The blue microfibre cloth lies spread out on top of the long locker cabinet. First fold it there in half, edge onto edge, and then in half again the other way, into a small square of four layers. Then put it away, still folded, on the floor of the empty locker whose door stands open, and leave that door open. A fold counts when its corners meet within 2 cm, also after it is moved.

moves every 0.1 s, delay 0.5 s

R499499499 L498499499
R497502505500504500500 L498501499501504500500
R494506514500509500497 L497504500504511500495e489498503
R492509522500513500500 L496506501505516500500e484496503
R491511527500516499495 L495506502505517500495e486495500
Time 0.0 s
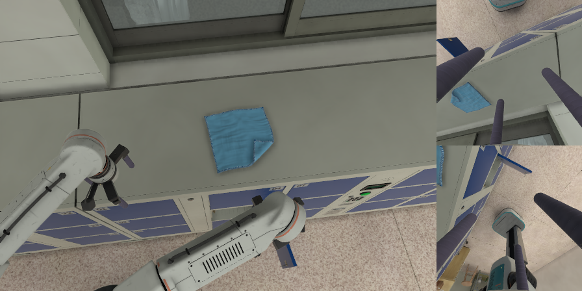C568 R529741280500600500600500494116e444682229 L425732311500600500400500506116e363689238

R491513529500517499500 L496506502506517500500
R491513528501518500500 L497505501506517499500
R492513528501518500500 L496505500505517499500
R491512528501517500496e503515519 L496505500505517500495
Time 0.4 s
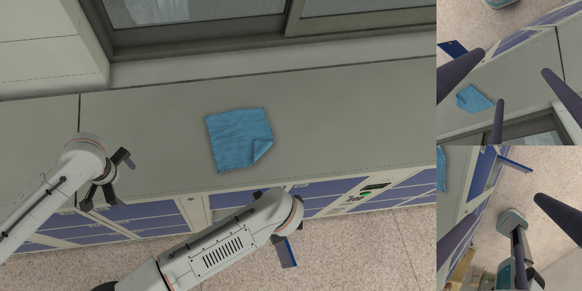C568 R528743284500600500599500485116e445683231 L425734312500600503401499517111e360688238

R491513529501517500500e503516519 L496506502506517500500
R491513529500518500500e505515518 L497507502506517500500
R491513528500518500500e506515517 L497506501505517500500
R491512528501517500497e506516516 L497505500505516500495
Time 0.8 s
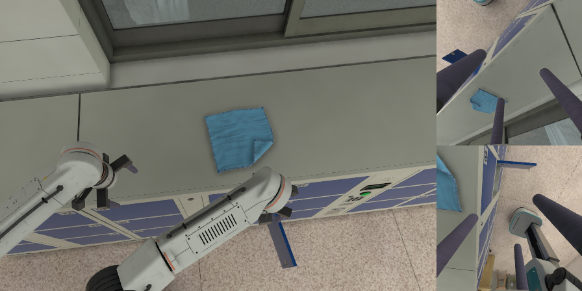C568 R525749297500600500591500459111e445688238 L424737313502599511409497542109e354684236

R491512528501517500500 L496506500506516500500
R491512528501518500500 L496505501506517499500
R491513529501518499500 L497505501505517499500
R491513529501517499496 L497506501505517500496
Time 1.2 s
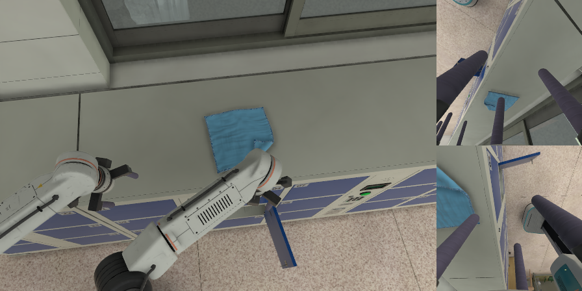C568 R521755311500600499576500436107e446694246 L423740314506598519424492564104e347682235

R491513529500517500500 L497506501505517500500
R492512528500518500500 L497506500505517500497
R491513528501518500500e513523516 L498505500506517500500e481507512
R491513528501517500496e514525516 L497505500506517500500
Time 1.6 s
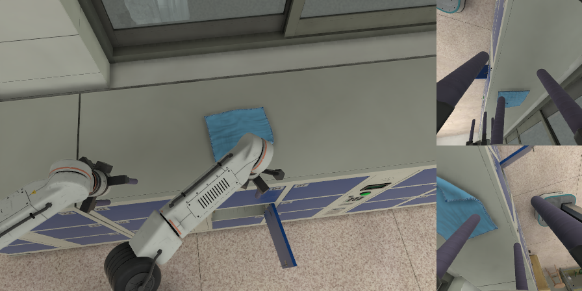C568 R518761324500600500556500417104e449700252 L422743315512596525443486581099e339682236

R491512529501517500500e518526515 L497506500505517500500
R491512529501518500500e523528513 L497506501505516500496
R492512526501516500500e524530513 L497506500505516499500
R493510522501514500500e525531511 L497505500505517499500
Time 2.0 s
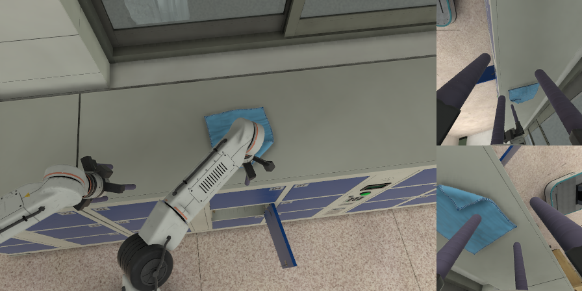C568 R514768337500600499532499405100e454707258 L421746316519594528466479592092e331683238

R495506513501510500500 L498503500504513500500
R497502504 L498501499
hold
hold
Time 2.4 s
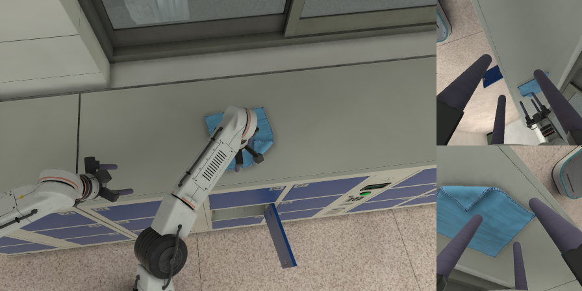C568 R511774351500600499505499400096e461718264 L420749317526592530491471595088e322686242

hold
hold
hold
R498499496
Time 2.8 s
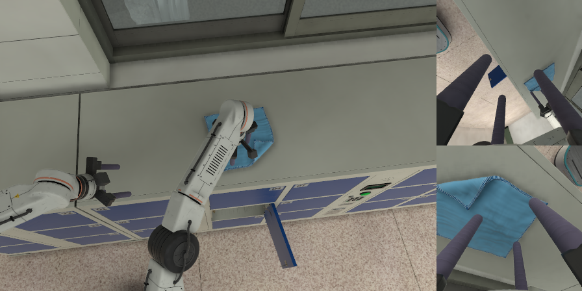C568 R509777356500600500494500400096e468726267 L420751317531590530505467594088e316689245

R497498495 L498499498
hold
hold
hold
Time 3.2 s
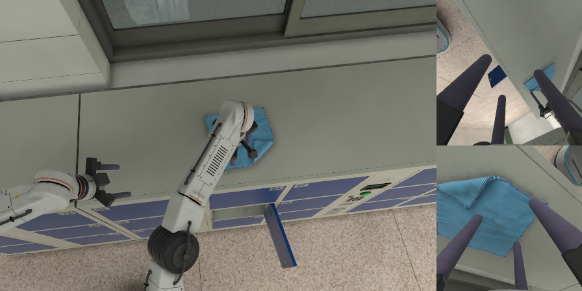C568 R509777356500600500494500400096e468726267 L420750317531590530505467594088e316689245

R499510498 L499502500502507500497
R499520498 L498504500505514500500
R499526498 L496506500506517499500
R499526498 L496506500505517499494
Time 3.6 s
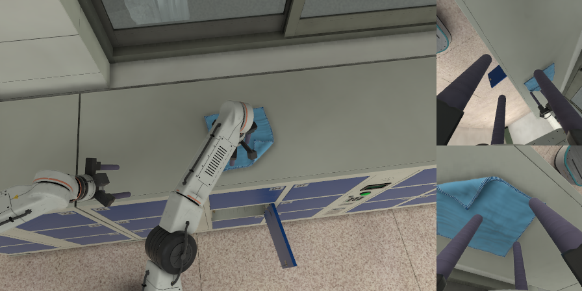C568 R509776355500600500494500400096e466725267 L420750317531590530504467594088e316689245

R499520498 L497506499505517500500
R498512498500499499500 L498505499506517500500
R493506495500494499497 L498505499506517500500
R486505493500488500500 L498506499505517500496e487522516
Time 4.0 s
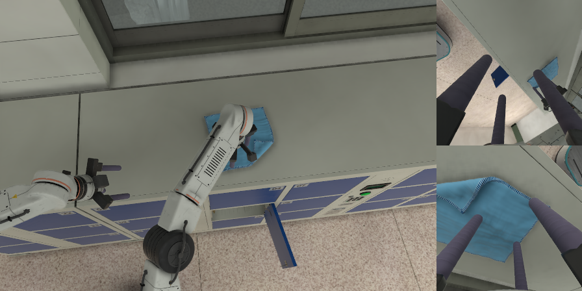C568 R509783355500600500494500400096e464725267 L419752317535589530518463591085e313691247

R481504493500485500500 L497507501505517500500
R479504493500484500500e478497500 L497507501505517500497
R479504493500483500500e478499499 L498506500505517500500
R479505492500482500500e479498498 L498506499505517499500
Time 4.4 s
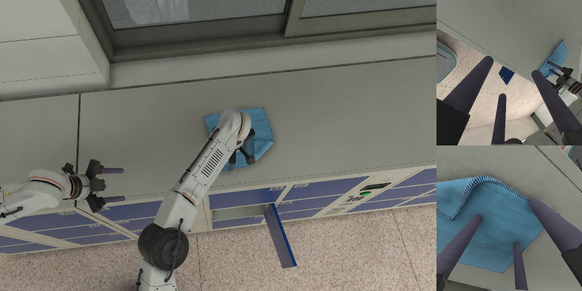C568 R509790355501600500496500400096e461727268 L418755317543586527540455580080e306698252

R479505492499482500500e481497497 L498506499505517499500
R479504492499483500500e481498498 L498506499506517500495
R479505493500483500500 L498506500506517500500
R479505492500483500500 L498506499505517500500
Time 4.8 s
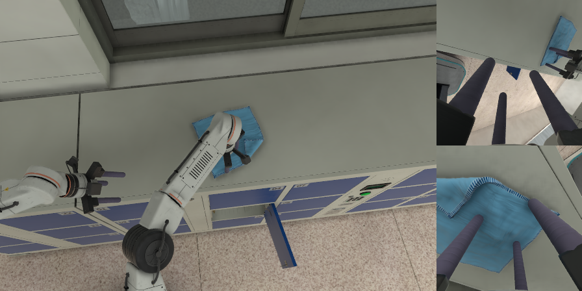C568 R501790353500600500519500402093e452723267 L417758317549585521560450563073e300706257

R478505492500482501500 L498506499505517500500
R480505493500483501500e492492494 L498506499505516500500
R488505495499490500500e502491494 L499504499503510500500
Re510492496 L501500499501503500497
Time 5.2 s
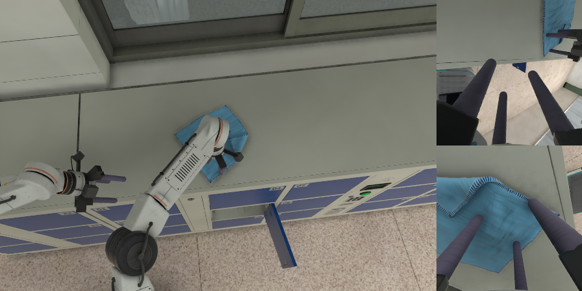C568 R492790350501600500544500410093e443720265 L416761317554583515573445540068e296715261

R499505498e514492497 L501499499500500500497
Re519489496 L501499499500500500497
Re517492497
Re516495498 L500500500
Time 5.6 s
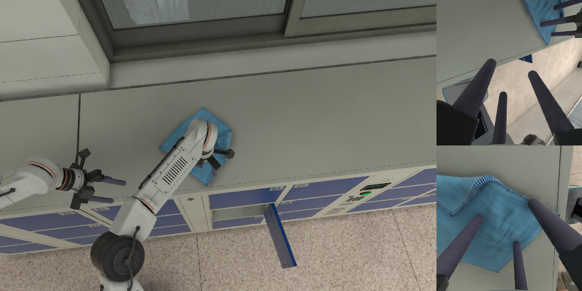C568 R484790347500600500564500424093e436716262 L415764317557582507580443517068e294722265

Re517495498 L500500500
Re517496498
Re518496498
Re518497498
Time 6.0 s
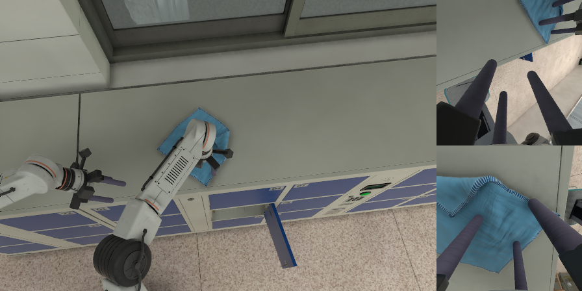C568 R484790347500600500565500424093e440711259 L416764317557582507581443516065e294723265

Re518499499
R498505498500498500500e517499498 L500500499500501500500
R490505495500492500500e511496496 L499502499502507500500
R483505493500486500500 L498504500504512500500
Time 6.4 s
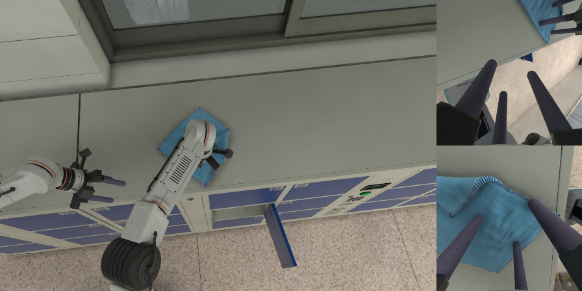C568 R484790347501600500565500424093e447706257 L415764317557582507580443516065e294723265

R479505493500483500500 L498503500503508500500
R478505492499482500500
R479505491500482500500
R479505491500483501500
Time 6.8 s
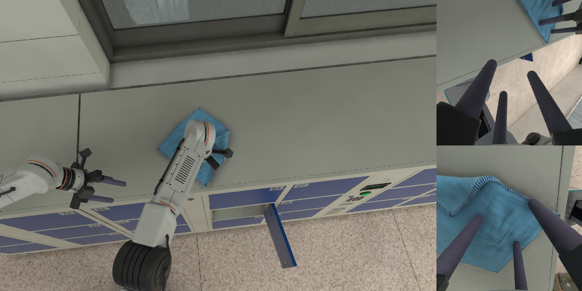C568 R483790347501600500567500426093e454703255 L416764317557582506581443514065e294723265

R479505492499483501500
R479505493500483500500
R481505493500484500500
R484505493499487500500
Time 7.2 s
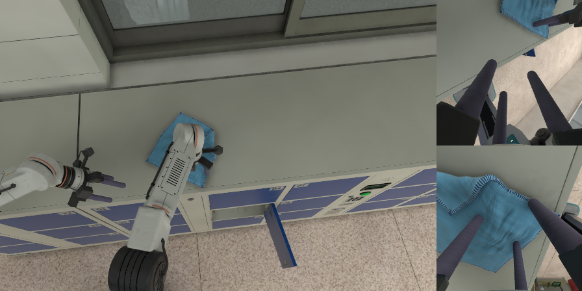C568 R474790344501600500584499445093e453700252 L415765318557582503582442504065e294726267

R491505495500493501500
hold
R499505498
R499505499499500500500
